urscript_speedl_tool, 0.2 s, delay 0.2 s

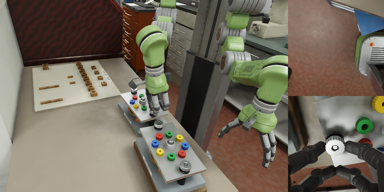R 81 422 591, 18 98 6, -29 0 96, 22, tips 18 -20 146, 18 18 146, -18 6 142, -18 -7 142. L 351 447 448, 0 100 0, -64 0 77, 126, tips 18 74 147, 18 -74 147, -18 -74 147, -18 74 147. Base. Camera 520, 4 53 84, 100 -7 0

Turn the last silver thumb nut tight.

speedl(in_tool([0.004, -0.036, -0.002, 0.42, 0.03, 2.04]), a=5) # right
rq_move(240) # right
set_thumb([-0.001, -0.026, 0.006]) # right
set_index([0.000, 0.035, 0.011]) # right
set_middle([0.000, 0.031, 0.011]) # right
set_ring([0.000, -0.031, 0.012]) # right
speedl(in_tool([0.000, 0.000, 0.000, 0.00, 0.00, 0.00]), a=5) # left
rq_move(0) # left
set_thumb([0.000, 0.000, 0.000]) # left
set_index([0.000, 0.000, 0.000]) # left
set_middle([0.000, 0.000, 0.000]) # left
set_ring([0.000, 0.000, 0.000]) # left
set_base([0.000, 0.000, 0.00])
